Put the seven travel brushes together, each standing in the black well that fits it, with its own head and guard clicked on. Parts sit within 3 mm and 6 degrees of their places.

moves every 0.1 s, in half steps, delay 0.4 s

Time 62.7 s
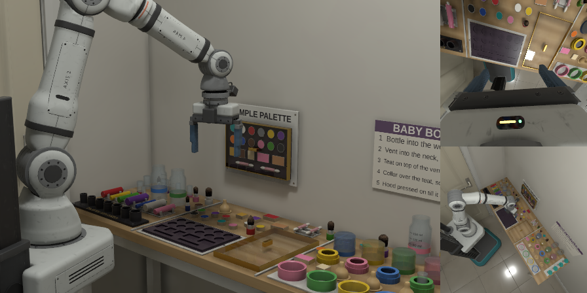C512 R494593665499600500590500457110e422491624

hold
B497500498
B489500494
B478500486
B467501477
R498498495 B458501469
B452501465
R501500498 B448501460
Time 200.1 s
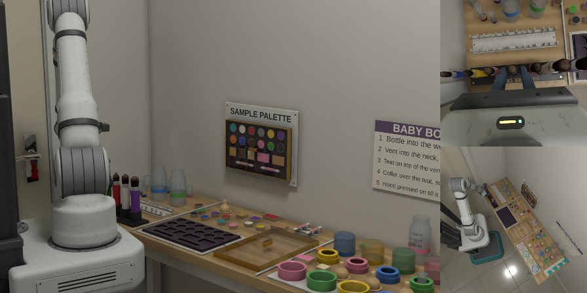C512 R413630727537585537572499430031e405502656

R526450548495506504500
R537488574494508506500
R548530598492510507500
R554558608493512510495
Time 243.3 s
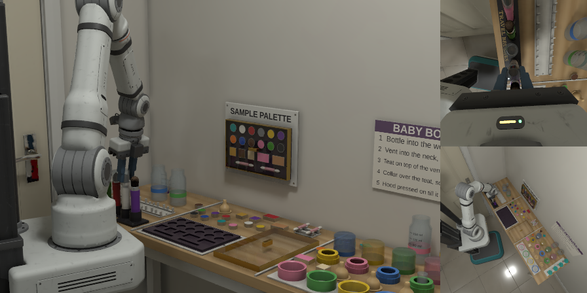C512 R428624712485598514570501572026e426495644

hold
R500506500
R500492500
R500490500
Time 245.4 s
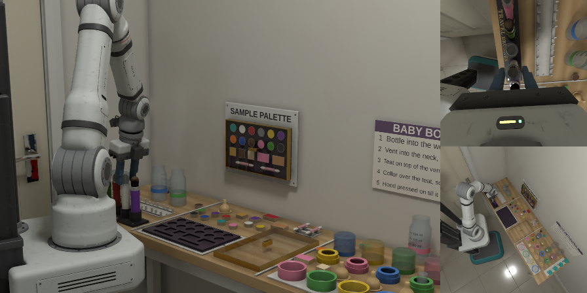C512 R428624712485598514570501572038e426495644

R532476560496522500500
R545494590494534499500
R553504610492542498500
R550512619490548497500
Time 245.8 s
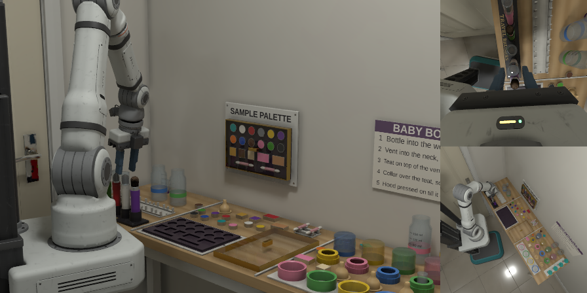C512 R429614713485598514571500571038e426493638

R547518620489552499500
R539522618492556498500
R534526618492558498500
R529530615492558498500
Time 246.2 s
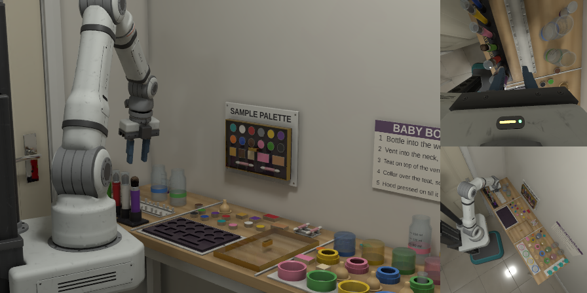C512 R436612729489598513584502554038e428498649

R526538613490558497500
R525548606490558497500
R521560597492556498500
R515570574494548499500
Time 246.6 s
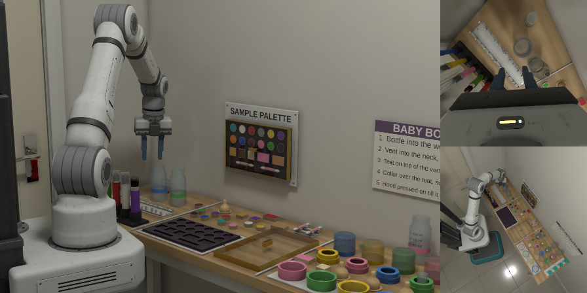C512 R445617757495600508599504514038e433516674

R509574548494536499500
R504562522496522498500
R501544507500512500500
R499520502
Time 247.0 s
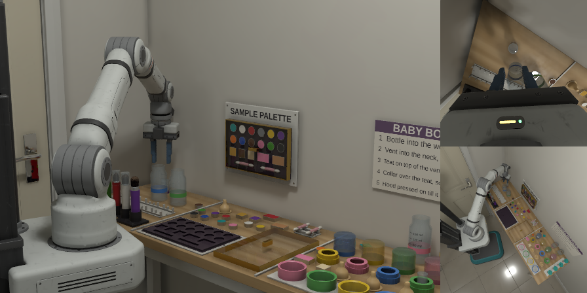C512 R450626775499600503597502478038e435533689

hold
hold
hold
hold
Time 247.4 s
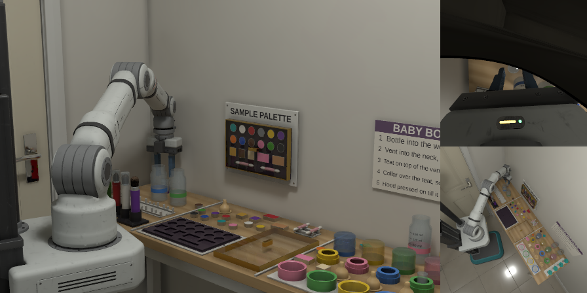C512 R451640782499600500591500460038e436548696

R498522499498500499500
R498542499
R498552499
R501542498
R501524498
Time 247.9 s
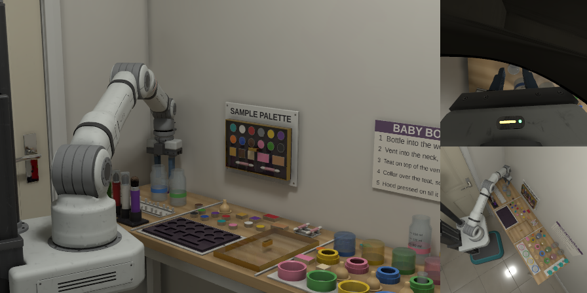C512 R451640782499600500591501460038e436548696

hold
hold
R498498499501502498483
hold
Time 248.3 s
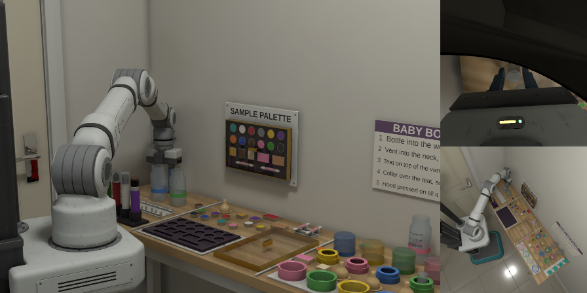C512 R451648782500600499591500460038e436553698

R500500500500500500500
hold
hold
hold
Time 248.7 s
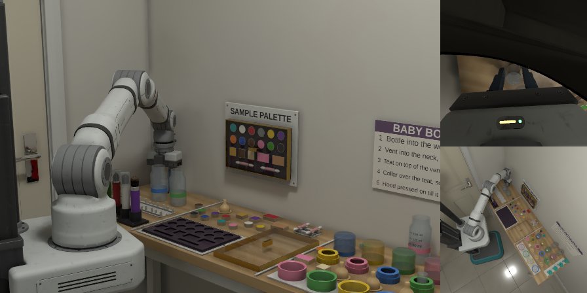C512 R451650782500600499591499459030e436553698

R498480499
R498456499
R500420500
R500400500
